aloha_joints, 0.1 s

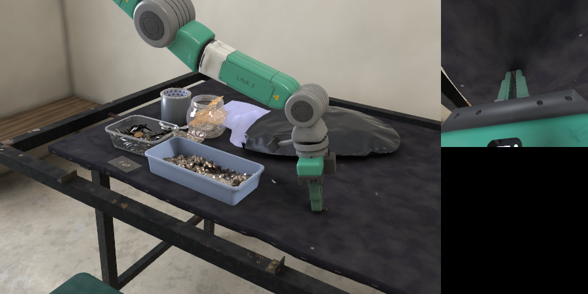R joints 74 46 18 28 -11 -61 -7, 129 -636 21, 6 -21 -98, 97 24 1, 9. Torso joints 272. Base. Camera -654 -861 528, 77 47 -44, 54 -84 4
[1.290, 0.802, 0.313, 0.493, -0.198, -1.057, -0.126, 0.08, 0.272, 0.000, 0.000, 0.000]

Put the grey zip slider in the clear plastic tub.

[1.238, 0.715, 0.325, 0.793, -0.176, -1.263, -0.136, 0.07, 0.272, 0.000, 0.000, 0.000]
